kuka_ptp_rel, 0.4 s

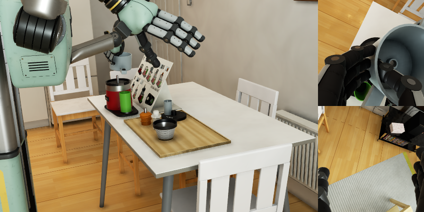R joints 160 -6 97 136 68 17 -167, 394 -462 529, 67 2 -74, 44 -81 38, 126, tips 0 -75 145, 23 74 147, 0 74 147, -23 74 147. L joints -14 51 34 95 38 -108 148, 297 813 297, -22 60 -77, 84 52 16, 0, tips 0 9 145, 23 -2 146, 0 -6 146, -23 -6 147. Torso joints 809. Base. Camera 238 -1326 680, 13 95 -30, 99 -15 -5

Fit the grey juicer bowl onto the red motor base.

R: PTP_REL {A1 0.00, A2 0.07, A3 -0.01, A4 -0.04, A5 0.00, A6 0.00, A7 -0.03}
L: PTP_REL {A1 0.44, A2 -0.22, A3 -1.35, A4 -4.12, A5 1.41, A6 1.54, A7 2.41}
L: GRIP(0.4)
